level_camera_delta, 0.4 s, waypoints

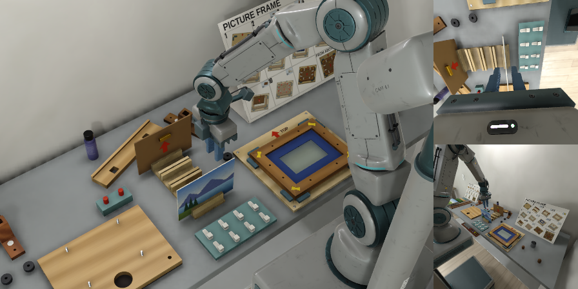R -5 1024 933, 1 100 1, 60 0 -80, 22. Base. Camera 1224, 0 73 68, 100 0 0

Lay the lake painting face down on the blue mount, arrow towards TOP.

R488568493502500502500 B500500500
